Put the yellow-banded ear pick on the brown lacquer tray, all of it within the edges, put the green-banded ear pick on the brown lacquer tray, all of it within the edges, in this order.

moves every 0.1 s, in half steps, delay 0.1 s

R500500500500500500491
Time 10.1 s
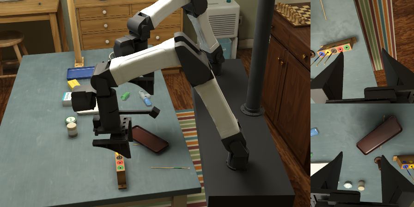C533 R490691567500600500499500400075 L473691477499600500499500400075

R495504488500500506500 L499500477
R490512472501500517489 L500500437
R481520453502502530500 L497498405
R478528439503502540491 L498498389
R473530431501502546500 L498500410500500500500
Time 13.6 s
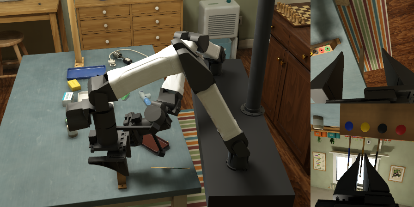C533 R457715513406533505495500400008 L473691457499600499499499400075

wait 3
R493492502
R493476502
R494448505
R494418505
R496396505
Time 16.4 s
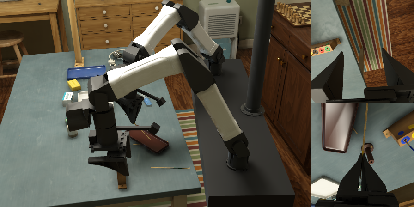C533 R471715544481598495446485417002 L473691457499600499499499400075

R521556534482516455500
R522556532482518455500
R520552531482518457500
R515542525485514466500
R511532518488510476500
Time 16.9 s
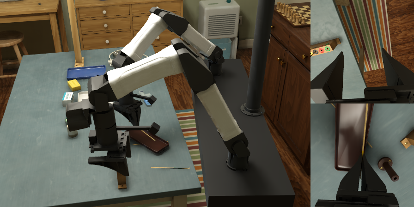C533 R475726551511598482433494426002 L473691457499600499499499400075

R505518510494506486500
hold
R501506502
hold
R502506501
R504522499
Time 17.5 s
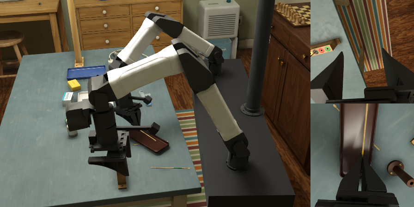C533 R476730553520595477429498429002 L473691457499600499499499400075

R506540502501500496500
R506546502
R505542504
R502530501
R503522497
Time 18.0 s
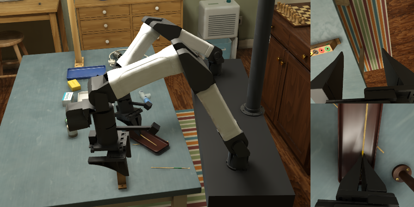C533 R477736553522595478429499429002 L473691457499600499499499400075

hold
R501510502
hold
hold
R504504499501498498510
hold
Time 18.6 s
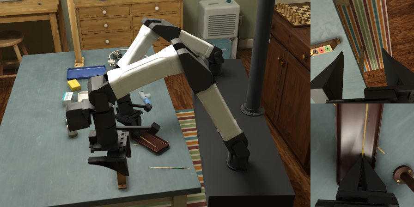C533 R477738553521595477429499429002 L473691457499600499499499400075

R502502501
hold
hold
hold
hold
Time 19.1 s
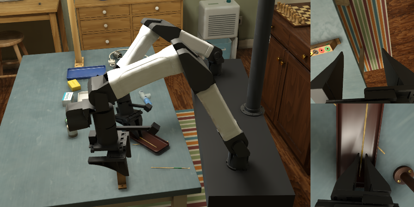C533 R477738553522595478430499429012 L473691457499600499499499400075

R502490501 L507508517501500498487
R503474503 L518516537501502498475
R509450513 L534530569500502500500
R514428531 L544540597501502502487
R527422564 L550552613
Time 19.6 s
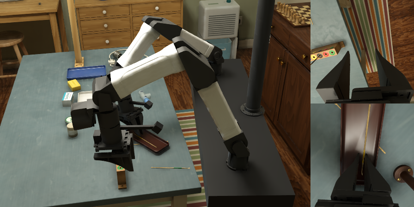C533 R478735554523595478429501429012 L475694462500600499499499400050

R538428595498500501514 L552562614501502504487
R549438615 L552570612
R556442621500500500522 L551576609
R558444620 L550580607501502502500
R558444620499500502500 L549582602
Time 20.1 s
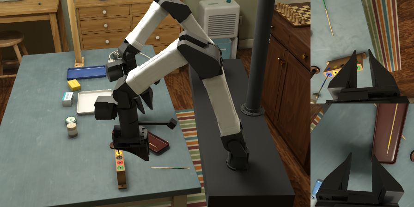C533 R486719576522595477429499429040 L486709489498600500497500400024

R558444622 L548588598499502502500
R554444619 L548592592500502500500
R546454597 L541578573
R536466569 L533558551498502499500
R523480540 L521534529
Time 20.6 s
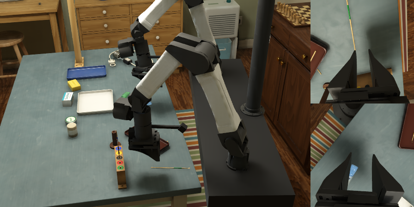C533 R496709599521595477429498429040 L495726509496600502496502400024

hold
R504496507
L504506499
L506510500
L508530502500500500500
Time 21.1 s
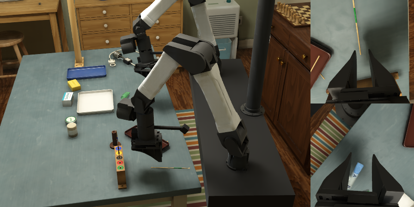C533 R498707603521595477429498429040 L496729512496600502495501400024

L510550507502500501500
L508556507
L507548504502500501500
L502534501
L502526501
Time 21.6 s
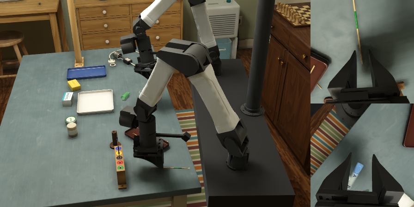C533 R498707603521595477429498429040 L497738512495600503495503400024

L504522501
L504518499
hold
hold
L506508500501500498476
hold
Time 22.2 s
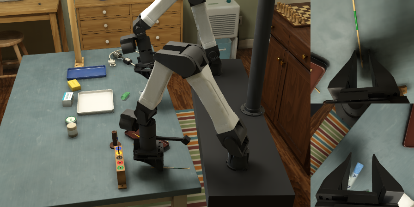C533 R498707603521595477429498429040 L497741513495600503495503400024

L505508497
L507508498499500498500
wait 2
L505494497
L504476501
L498454520499508498500
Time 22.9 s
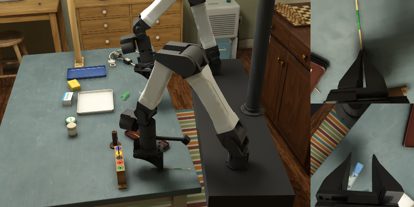C533 R498707603521595477429498429040 L497740513495600503495503400002

L483438543500518500500
L469438574501530502500
L461448595501540504500
L459462609499546504500
L460476613498550501500
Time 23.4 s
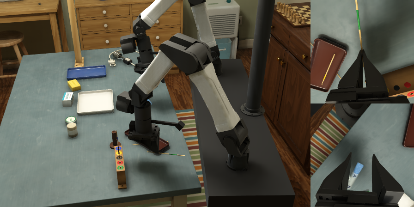C533 R498707603521595477429498429040 L494730522496600503481502402002

L462490614496550499500
L464500614496550499500
L462510614496550501500
L463520610496550501500
L470522593496542499500
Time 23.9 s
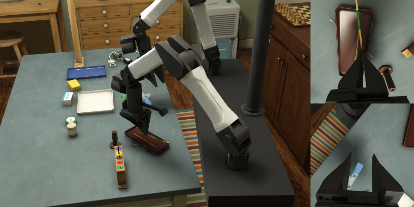C533 R498707603521595477429498429040 L484727547495600504447501415002

L479520569496532499500
L490514539
hold
hold
L500504500
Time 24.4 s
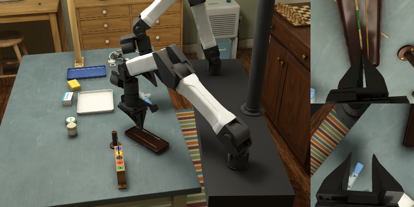C533 R498707603521595477429498429040 L479730561496600503431500427002

L502506501
L508520507498504499500
L512534510
L510542509500502500500
L507538506
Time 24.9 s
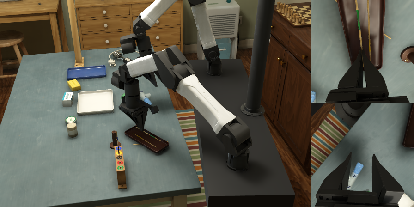C533 R498707603521595477429498429040 L481733562497600503430500428002

L502530501
L502524499
hold
hold
hold
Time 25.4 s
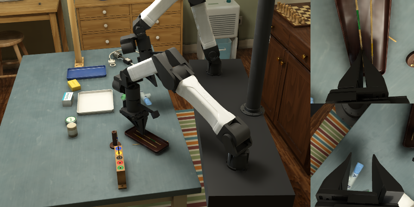C533 R498707603521595477429498429040 L480738563496600504430500428002

L505508497498500499510
L505502497
L505480497
L507452498
L512416489
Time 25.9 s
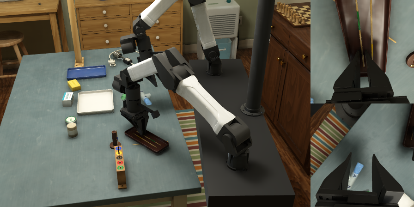C533 R498707603521595477429498429040 L481737562496600503430500428012

L516388482501502502528
L523376473
L526384470
L522422475
L513462483498500499500
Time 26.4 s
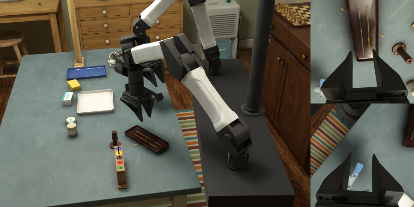C533 R498707603521595477429498429040 L485714558495600504430500429040

hold
L507498498
hold
hold
hold
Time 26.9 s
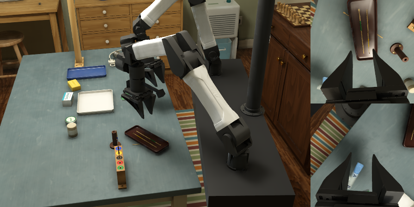C533 R498707603521595477429498429040 L486712557496600504430500429040

hold
hold
hold
hold
hold
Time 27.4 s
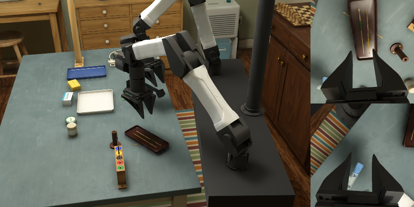C533 R498707603521595477429498429040 L486712557496600504430500429040

done
